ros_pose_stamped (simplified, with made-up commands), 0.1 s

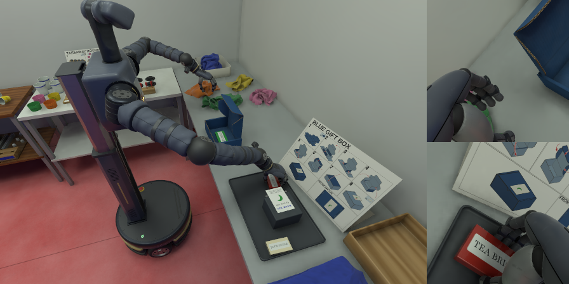R 663 -375 26, 0 0 -100, 99 -13 0, 50, tips 16 13 125, 21 79 125, 4 78 125, -12 78 121, -28 74 109. L 500 257 220, 9 -5 -99, -94 34 -10, 45, tips 15 -17 124, 21 -77 126, 4 -77 126, -12 -78 122, -27 -80 109. Base. Camera 216 -945 867, 19 73 -66, 96 -27 -2
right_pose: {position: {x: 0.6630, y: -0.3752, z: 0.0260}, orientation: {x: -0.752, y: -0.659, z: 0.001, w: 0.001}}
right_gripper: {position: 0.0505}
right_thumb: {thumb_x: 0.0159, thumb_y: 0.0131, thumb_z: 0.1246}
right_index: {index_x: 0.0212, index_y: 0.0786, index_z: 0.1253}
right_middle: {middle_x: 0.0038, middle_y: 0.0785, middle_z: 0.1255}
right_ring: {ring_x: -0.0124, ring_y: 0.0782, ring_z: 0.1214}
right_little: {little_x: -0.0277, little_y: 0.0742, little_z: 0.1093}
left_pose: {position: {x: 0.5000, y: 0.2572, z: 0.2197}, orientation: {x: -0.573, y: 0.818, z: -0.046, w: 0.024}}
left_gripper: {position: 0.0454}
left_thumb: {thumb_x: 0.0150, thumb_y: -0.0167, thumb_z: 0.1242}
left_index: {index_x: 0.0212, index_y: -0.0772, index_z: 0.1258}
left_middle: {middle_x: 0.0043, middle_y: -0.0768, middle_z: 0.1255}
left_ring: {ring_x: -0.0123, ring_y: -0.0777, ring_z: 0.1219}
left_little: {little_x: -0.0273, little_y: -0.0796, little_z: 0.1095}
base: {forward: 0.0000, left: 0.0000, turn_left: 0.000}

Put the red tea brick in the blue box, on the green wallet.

right_pose: {position: {x: 0.6636, y: -0.3744, z: 0.0629}, orientation: {x: -0.752, y: -0.659, z: 0.001, w: 0.002}}
right_gripper: {position: 0.0356}
right_thumb: {thumb_x: 0.0157, thumb_y: 0.0365, thumb_z: 0.1205}
right_index: {index_x: 0.0202, index_y: 0.0650, index_z: 0.1234}
right_middle: {middle_x: 0.0041, middle_y: 0.0711, middle_z: 0.1241}
right_ring: {ring_x: -0.0119, ring_y: 0.0749, ring_z: 0.1208}
right_little: {little_x: -0.0277, little_y: 0.0740, little_z: 0.1093}
left_pose: {position: {x: 0.4994, y: 0.2575, z: 0.2201}, orientation: {x: -0.574, y: 0.817, z: -0.047, w: 0.024}}
left_thumb: {thumb_x: 0.0151, thumb_y: -0.0166, thumb_z: 0.1242}
left_ring: {ring_x: -0.0123, ring_y: -0.0772, ring_z: 0.1219}
left_little: {little_x: -0.0279, little_y: -0.0793, little_z: 0.1094}
